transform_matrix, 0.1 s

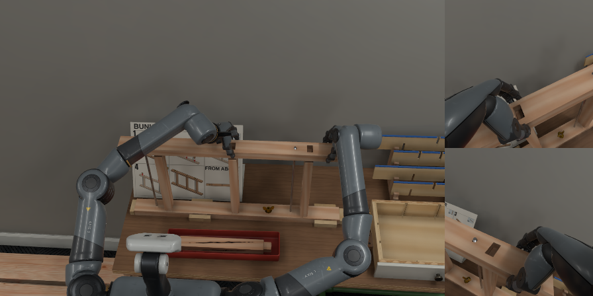R 641 -442 363, -1 37 -93, 100 1 -1, 51, tips 17 12 124, 26 79 125, 6 79 125, -14 43 57. L 636 -133 370, -2 -32 -95, -100 1 1, 51, tips 17 -18 124, 27 -85 124, 6 -85 124, -14 -43 56. Base. Camera -588 -267 1692, 68 9 -73, 8 -100 -5
right matrix: -0.004 1.000 -0.009 0.641 0.929 0.007 0.369 -0.442 0.369 -0.006 -0.929 0.363; gripper: 0.051; thumb: 0.017 0.012 0.124; index: 0.026 0.079 0.125; middle: 0.006 0.079 0.125; ring: -0.014 0.043 0.057
left matrix: -0.009 -1.000 -0.016 0.636 -0.949 0.014 -0.315 -0.133 0.316 0.012 -0.949 0.370; gripper: 0.051; thumb: 0.017 -0.018 0.124; index: 0.027 -0.085 0.124; middle: 0.006 -0.085 0.124; ring: -0.014 -0.043 0.056
base: 0.000 0.000 0.000

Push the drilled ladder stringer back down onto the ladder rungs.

right matrix: -0.005 1.000 -0.009 0.639 0.930 0.008 0.369 -0.442 0.369 -0.006 -0.930 0.359; gripper: 0.036; thumb: 0.019 0.040 0.119; index: 0.026 0.064 0.122; middle: 0.006 0.065 0.122; ring: -0.013 0.043 0.057
left matrix: -0.008 -1.000 -0.013 0.636 -0.949 0.012 -0.316 -0.132 0.316 0.010 -0.949 0.367; gripper: 0.036; thumb: 0.021 -0.049 0.116; index: 0.028 -0.070 0.123; middle: 0.004 -0.069 0.120; ring: -0.013 -0.042 0.056
